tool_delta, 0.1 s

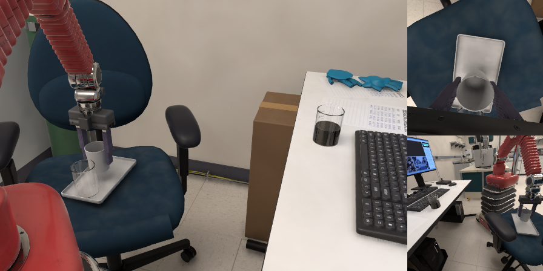R -331 616 1002, 0 100 0, 95 0 -30, 70. Camera 1247, 0 47 88, 100 -1 0

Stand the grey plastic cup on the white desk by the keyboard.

R500501448500500500497
